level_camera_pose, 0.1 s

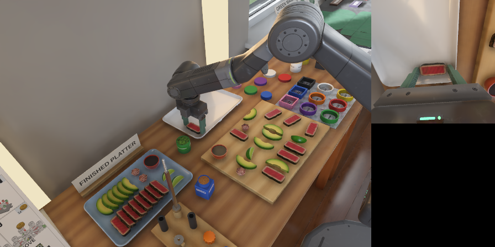R -49 670 727, 0 100 0, 74 0 -67, 73. Base. Camera 693, -8 67 74, 99 12 0
R488667432500600500574500433073 B500500500

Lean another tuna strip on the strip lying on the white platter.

R488665432500600500574500433079
